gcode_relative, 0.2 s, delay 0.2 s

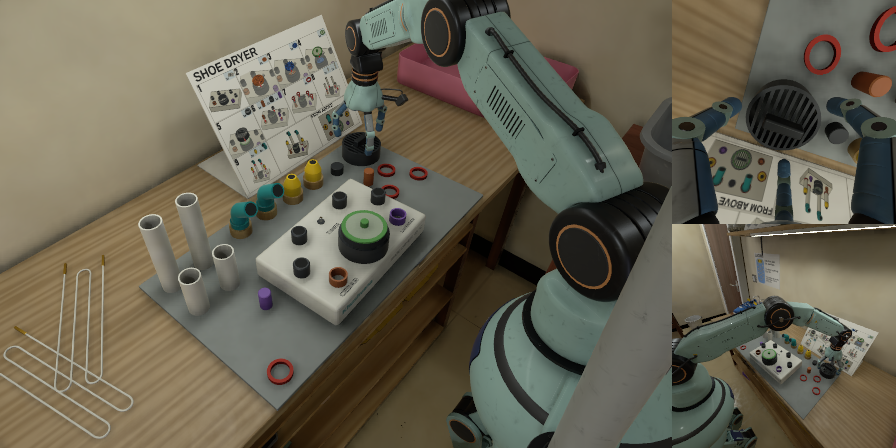R 583 -306 66, 0 0 -100, 15 99 0, 106, tips 0 -61 147, 53 30 146, -52 30 147. Base. Camera 2 531 756, 44 -56 -70, -78 -62 1

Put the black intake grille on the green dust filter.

G91 G1 X-0.4 Y-0.1 Z-7.1 A-0.3 B-0.2 C0.0 S96.6
M100 (thumb) 0.0 -3.1 0.0
M100 (index) -1.1 -0.6 0.0
M100 (middle) 0.9 -0.5 0.0
